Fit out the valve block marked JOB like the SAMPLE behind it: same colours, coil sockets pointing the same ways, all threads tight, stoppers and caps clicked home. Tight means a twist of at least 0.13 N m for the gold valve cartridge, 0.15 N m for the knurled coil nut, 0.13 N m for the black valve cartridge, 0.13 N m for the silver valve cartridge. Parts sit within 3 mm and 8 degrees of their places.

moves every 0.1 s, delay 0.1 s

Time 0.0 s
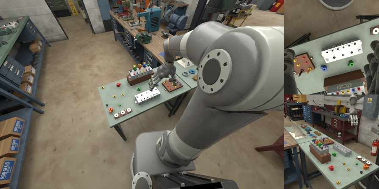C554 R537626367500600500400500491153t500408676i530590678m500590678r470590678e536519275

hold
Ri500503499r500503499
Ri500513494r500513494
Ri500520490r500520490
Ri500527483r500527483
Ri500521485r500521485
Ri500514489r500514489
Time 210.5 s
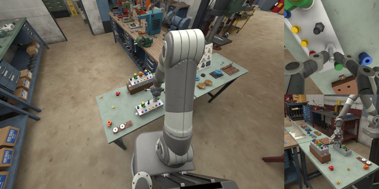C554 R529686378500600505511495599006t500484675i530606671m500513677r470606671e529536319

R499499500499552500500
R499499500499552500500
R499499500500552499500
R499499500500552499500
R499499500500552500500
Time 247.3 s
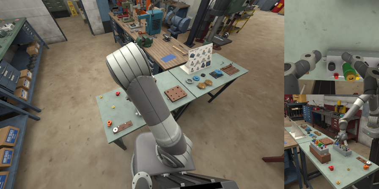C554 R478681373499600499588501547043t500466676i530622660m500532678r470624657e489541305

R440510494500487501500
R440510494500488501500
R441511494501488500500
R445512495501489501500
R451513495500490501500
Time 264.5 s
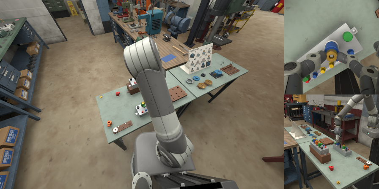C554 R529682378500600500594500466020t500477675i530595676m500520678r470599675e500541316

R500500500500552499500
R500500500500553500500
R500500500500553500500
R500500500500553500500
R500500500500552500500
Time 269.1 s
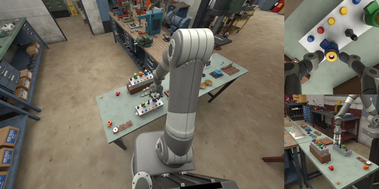C554 R529682378500600500403500525031t500472676i530622659m500526678r470624657e533534317

Rt500504500i500503498m500496500
R500500500500501500500t500505500m500495500
R500500500500502500500m500495500
R500500500500504500500t500505500m500495500
R500500500500507500500t500502500m500496499
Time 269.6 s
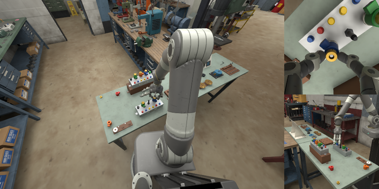C554 R529682378500600500404500527024t500475676i530624657m500522678r470624657e533534318

R500500500500517500500t500506498i500495504m500490496r500495504
R500500500500529500500t500510496i500493506m500483493r500493506
R500500500500540500500t500511496i500492506m500482493r500492506
R500500500500549500500t500512495i500492506m500482493r500492506
R500499500500552500500t500512496i500492506r500492506
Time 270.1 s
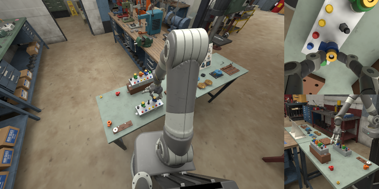C554 R529682378500600500424500565021t500477676i530618662m500520678r470618662e529534317

R500499500500553500500i500492505r500492505
R500500500500553500500i500492505r500492505e479502499
R500500500500553500500i500492505r500492505
R500499500500553500500i500492505r500492505
R500499499500553500500i500492504r500492505
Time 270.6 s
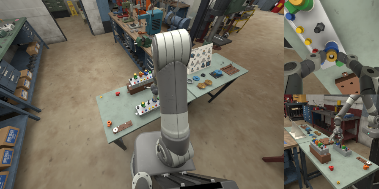C554 R529682378500600500516500599020t500477675i530606670m500520678r470606670e519536317

R500500499500552500500i500491504r500493504
R500500500500552500500
R500499500500553500500
R500499500500553500500
R500500500500553500500
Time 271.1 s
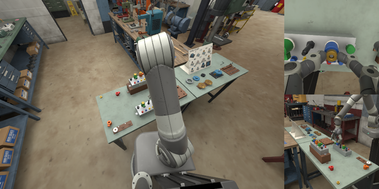C554 R529682378500600500593500537020t500477676i530595675m500520678r470597676e508538317

R500500500500553500500e471511498
R500500500500553500500
R500500500500553499500
R500500500500553500500
R500500500500552500500
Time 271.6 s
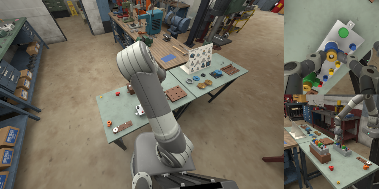C554 R529682378500600500579500439020t500477676i530595676m500520678r470597676e493545316

R500500500500552500500
R500500500500553500500
R500500500500553500500
R500500500500550500500
R500500500500541500500
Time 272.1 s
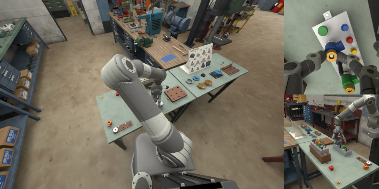C554 R529682378500600500489500401020t500477676i530595676m500520678r470597676e478556315

R500499500500530500500
R500499500500516500500
hold
hold
Rt500509497m500486495
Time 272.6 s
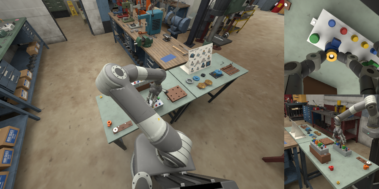C554 R529682378500600500445500417020t500477676i530595676m500520678r470597676e471563315

R500500500500498500500t500503499m500495499
R500500500500495500500t500499500m500501500
R500499500500490500500t500498500m500502500
R500500500500480500500t500497500m500503500
R500500500500468500500t500497500
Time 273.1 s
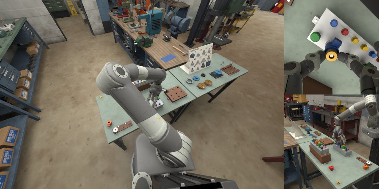C554 R529682378500600500456500410024t500475676i530595676m500523678r470597676e473562315

R501500499500457500500i500502499m500502500r500502499
R501499499500451500500t500498500i500513494r500513493
R500499500500448500500i500517491m500501500r500520488
R500500500500448500500i500519488m500501500r500519487
R500500500500448500500i500516489r500514489
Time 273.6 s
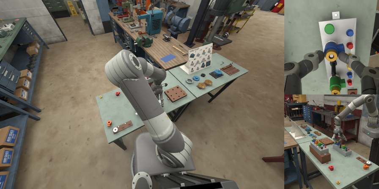C554 R529682378500600500541500409030t500472676i530609669m500525678r470612667e484551316

R500499500500448500500i500512491r500508493
R500499500500448500500i500507494r500509492
R500500500500448500500r500505496
R500500500500448500500i500505496r500505496
R500499500500448500500i500503497
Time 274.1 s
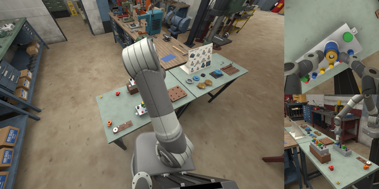C554 R529682378500600500599500487030t500472676i530620661m500526678r470622659e499542316

R500499499500448500500i500503497
R500500499500448500500i500504496r500502498
R500500500500448500500i500503497
R500500500499448500500
R500499500499448500500
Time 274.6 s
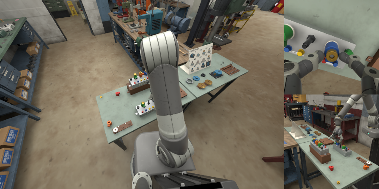C554 R529682378501600500563499577030t500472676i530620661m500526678r470623659e512537317

R500500500500448501500i500503497
R501500500500448501500i500503497
R501500500500448500500i500503497
R500500500500448500500i500503497
R500500500500448500500
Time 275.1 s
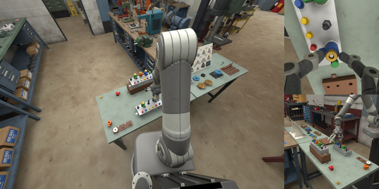C554 R529682378500600500467500594030t500472676i530617664m500526678r470623659e523535317

R500499500500449500500i500505496
R500500500500450500500e512499501
R500500500500459500500i500506495
R500500500500471500500i500505496
R501500500500485500500i500505496
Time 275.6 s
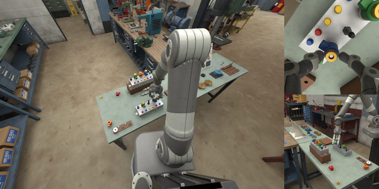C554 R529682378500600500406500534030t500472676i530621661m500526678r470623659e531534318

hold
R499500500500500500500
hold
Ri500502498
hold
Rt500505500i500502498m500495500r500502498
hold
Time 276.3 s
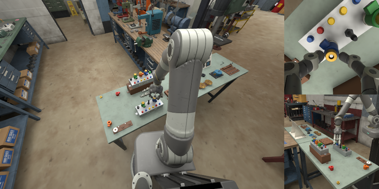C554 R529682378500600500403500525030t500472676i530623659m500526678r470623659e532534318

R501500500500502500500t500505500m500495500
R501500500500505500500t500499500m500495500
R500500500500512500500t500503499i500502498m500495498r500502498
R500500500500523500500t500507497i500499501m500488495r500499500
R500500500500535500500t500512496i500495504m500482493r500495504
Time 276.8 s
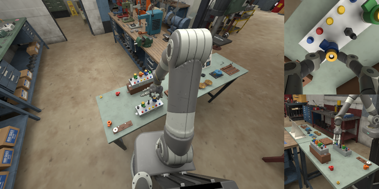C554 R529682378500600500406500535023t500475676i530622659m500521679r470622660e532534318

R500500500500545500500t500512496i500492506m500482493r500493505
R500499500500551500500i500491507r500494504
R500499500500553500500i500492506r500496503
R501499499500553500500i500492505
R500499499500553500500i500495503r500501499
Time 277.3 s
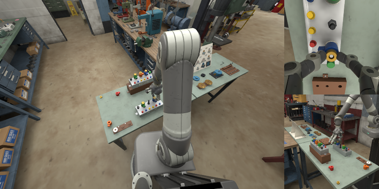C554 R529682378500600500465500594020t500477675i530612667m500520678r470607671e524535317

R500500499500553500500i500496503
R500500500500553500500i500494503e478504499
R500499500500553500500i500496502
R500499499500553500500
R500500499500552500500i500497501
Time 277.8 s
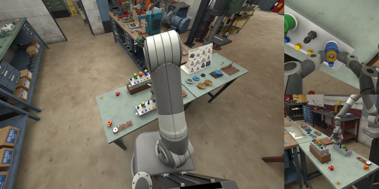C554 R529682378500600500563500578020t500477675i530602673m500520678r470603673e513537317

R500500499500552500500
R500499500500553500500i500495502
R500499500500553500500i500495502r500505497
R500500499500553500500
R500500499500553500500e471514498
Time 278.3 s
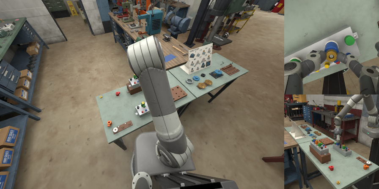C554 R529682378500600500599500487020t500477675i530597675m500520678r470604673e501541317

R500499500500553500500
R499500500500553500500
R500500500500552500500
R500499500500552500500
R500500500500553499500
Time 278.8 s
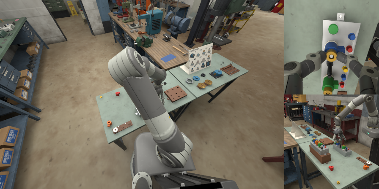C554 R529682378500600500540500408020t500477675i530595676m500520678r470608670e486550316

R500500500500553500500
R500499500500547500500
R500500500500536500500
R500500500500522500500
R501499500500510500500
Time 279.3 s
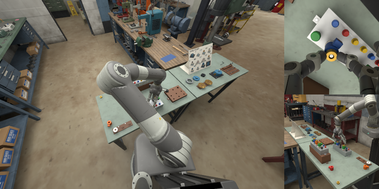C554 R529682378500600500452500412020t500477675i530595676m500520678r470608670e473562315

hold
R502500499
hold
Rt500506498m500491497
Rt500499500m500499500
R502500499500496500500t500498500m500501500
R502500499500493500500t500497500m500502500
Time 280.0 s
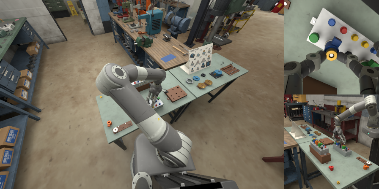C554 R529682378500600500444500417021t500476676i530595676m500521678r470608670e471563315

R501500499500484500500t500497500m500503500
R501500499500471500500
R501500500500463500500i500505497m500502500r500503498
R500500500500460500500i500516492m500502500r500508494
R499500500500460500500t500499500i500517490r500511492
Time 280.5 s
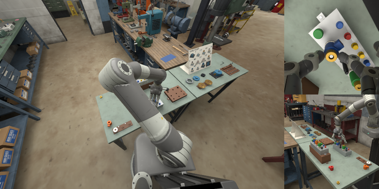C554 R529682378500600500483500401029t500473676i530596675m500524678r470608670e477557316

R500500500500461500500i500516490r500510492
R500500500500465500500i500514489r500506495
R500500500500472500500i500511491r500505496
R500500500500482500500i500507494r500505496
R500500500500493500500i500504497
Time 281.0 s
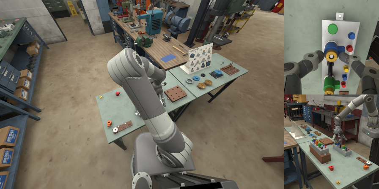C554 R529683378500600500550500413031t500472676i530621660m500526678r470616664e487549316

Rr500505495
Rr500505496
Rr500505496
Rt500505500m500495500r500504496
hold
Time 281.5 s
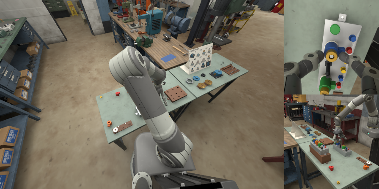C554 R529683378500600500555500417031t500472676i530625657m500526678r470622659e488548316

Rt500505500m500495500r500501499
Rt500505500m500499500
R500500500500501500500t500507497i500497502m500487495r500498502
Rt500515494i500493506m500475489r500493506
R500500500500502500500t500522490i500493506m500465483r500493506
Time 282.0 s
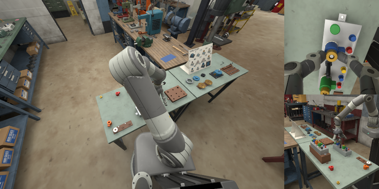C554 R529683378500600500554500416021t500477676i530623659m500521678r470623658e488548316

R500499500501505500500i500492506m500467484r500492506
R500499500501511500500i500492506r500492506
R500499500500519500500i500492506r500492506
R500500500500524500500i500492505r500492505
R501499500500525500500i500492505r500492505
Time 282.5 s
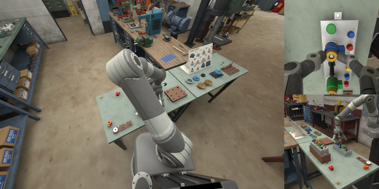C554 R529683378500600500535500406019t500478675i530611668m500520677r470611668e485550316

R501499500500525500500i500492505r500492505
R501500500501525500500i500492505m500468485r500492505
R500500500501525500500
R500500500500525500500
R500500500500526500500
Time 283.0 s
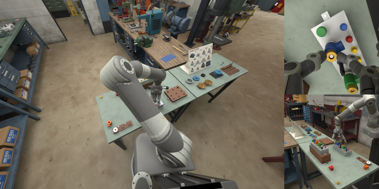C554 R529683378500600500488500401020t500478675i530600675m500520677r470600674e478556316

R499500500501526501500
R497500501501523501500
R497500501500520500500
R497500501500515500500
R496500502
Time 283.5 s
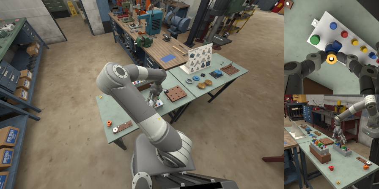C554 R530683377501600499448500415018t500478675i530599675m500520677r470599675e472562316

R495500503501502501500
hold
hold
R495500504499500502500t500510496m500483493
R495498504497500503500t500499500m500499500
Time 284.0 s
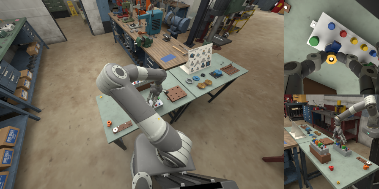C553 R530683377500600499445499417018t500479675i530599675m500520677r470599675e471563316

R495493503t500498500m500502500
R495486501500498501500t500498500m500503500
R492475495500491500500t500497500m500503500
R486469489500483500500t500492500i500507496m500508500r500507496
R474477480500468500500t500488500i500514491m500512500r500514491
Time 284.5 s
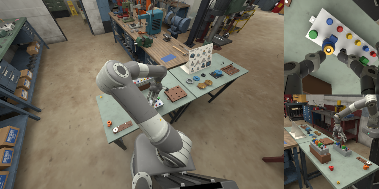C554 R527674376498600496452496412026t500475675i530599675m500524678r470599675e474559314

R462490471500454500500t500489501i500515491r500519487
R457501467500449500500i500514490m500507500
R456508466499449500500i500513490r500512491
R457512467499449500500r500507494
R457514467500449500500i500506495
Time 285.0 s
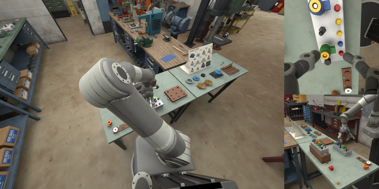C554 R506672360502600496538496408049t500463676i530621661m500535678r470622660e477543292

R457514466500449500500r500501499
R457513466500449500500
R458513467499450500500i500501499
R458514467499450500500r500504496
R457514467500449501500
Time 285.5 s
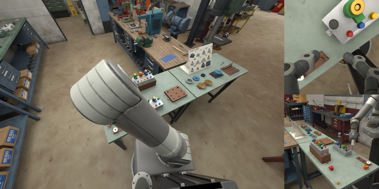C554 R482680342505600499598495482049t500463676i530624658m500536678r470622659e483536279

R457513466500449501500
R458513466500450500500r500504496
R457514467499450500500i500502498
R457517467499449501500
R459520468499450501500
